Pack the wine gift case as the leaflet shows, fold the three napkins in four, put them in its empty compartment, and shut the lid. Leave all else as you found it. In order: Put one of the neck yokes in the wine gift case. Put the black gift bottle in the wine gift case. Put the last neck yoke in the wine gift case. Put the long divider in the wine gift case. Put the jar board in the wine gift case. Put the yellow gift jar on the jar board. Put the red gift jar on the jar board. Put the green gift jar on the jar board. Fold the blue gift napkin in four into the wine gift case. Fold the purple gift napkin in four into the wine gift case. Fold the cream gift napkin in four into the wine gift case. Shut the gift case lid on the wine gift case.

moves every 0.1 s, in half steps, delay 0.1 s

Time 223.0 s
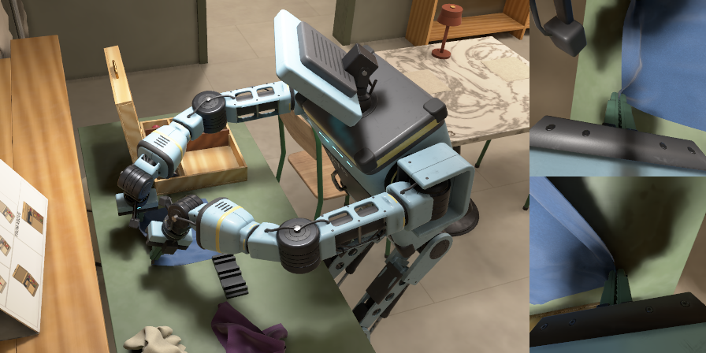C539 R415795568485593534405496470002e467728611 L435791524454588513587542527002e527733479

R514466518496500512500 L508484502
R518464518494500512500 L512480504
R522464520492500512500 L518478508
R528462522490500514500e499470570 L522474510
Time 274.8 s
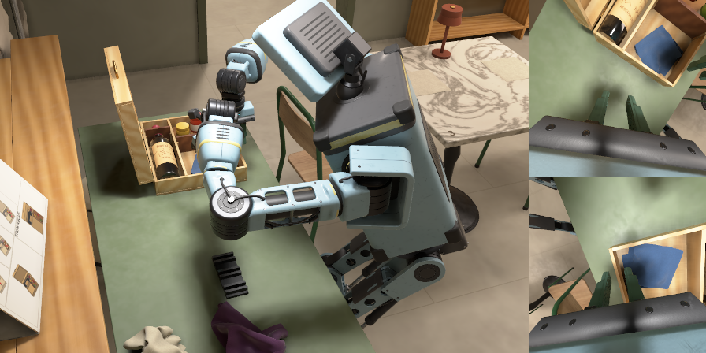C539 R488769627510599496403509476025e520707696 L468757581481595524580500560031e488723494

R498506501504528500500
R497506499503532501500
R496506500504534500500
R497506502504534500500e500494496
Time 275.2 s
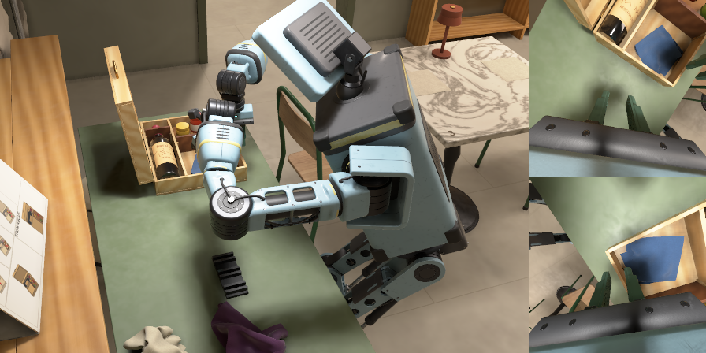C539 R487770627509600497400509499025e519707695 L468757581481595524580500560031e488723494

R498506501504534500500
R498506501505534501500
R497508499504534500500
R496506500504536500500
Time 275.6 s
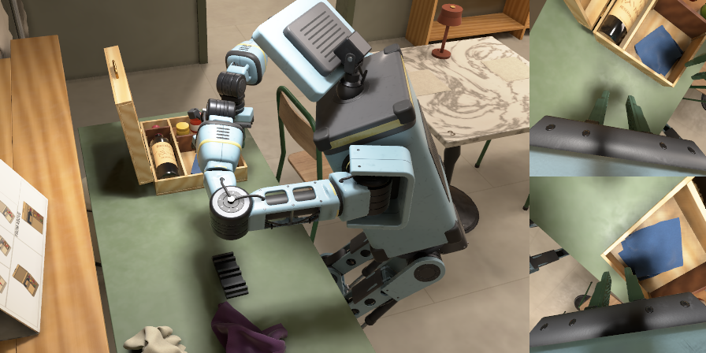C539 R486772627508600498404508526025e519706695 L468757581481595524580500560031e488723494

R497506502504534500497
R498506501503534501500e500492496
R497506499504534500500
R497506499504534500500
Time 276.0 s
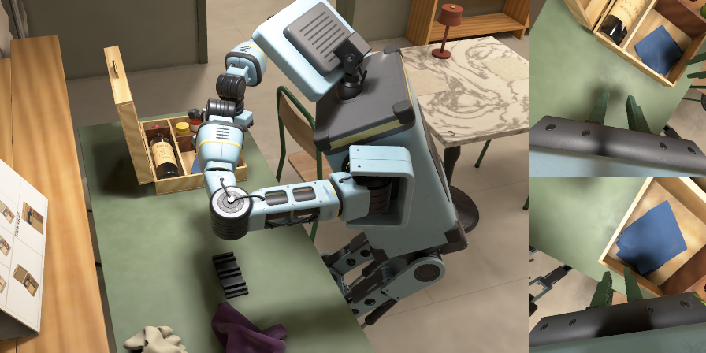C539 R486773627507600499414507551022e519705694 L468757581481595524580500560031e488723494

R497506502504534500500
R498506504504534500500 L500500500
R498506501505534501500
R497506499505534501500
